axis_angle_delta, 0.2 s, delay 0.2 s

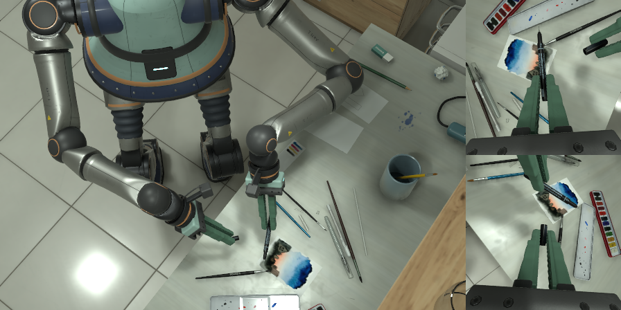R 547 104 79, 22 64 -73, 95 3 31, 10. L 531 201 81, 54 1 -84, -30 -93 -20, 9. Camera 1041 60 1573, -42 5 -90, 15 99 -1

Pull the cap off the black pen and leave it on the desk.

right position: -0.7 1.5 -1.6; rotation: -0.07 0.55 -0.83 18.1; gripper: 0.0
left position: 2.4 1.4 -1.6; rotation: -0.43 0.12 0.90 13.2; gripper: 0.0
